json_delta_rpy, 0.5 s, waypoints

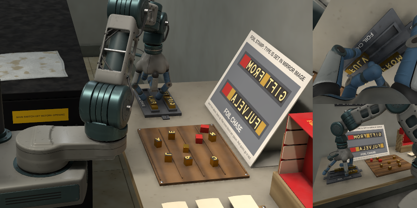R 453 338 31, 0 0 -100, 100 -7 0, 31, tips 0 -26 157, 125 0 136, 0 24 157, 24 0 98. Base. Camera -18 -1222 758, 27 87 -42, 96 -28 5

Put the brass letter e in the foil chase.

{"arm": {"position": {"x": 0.0, "y": -0.6, "z": 12.8}, "grip": 0.16, "thumb": {"thumb_x": 0.0, "thumb_y": 2.7, "thumb_z": 0.2}, "index": {"index_x": 1.1, "index_y": 0.0, "index_z": -1.2}, "middle": {"middle_x": 0.0, "middle_y": -1.4, "middle_z": 0.4}, "ring": {"ring_x": -0.1, "ring_y": 0.0, "ring_z": -0.1}}}
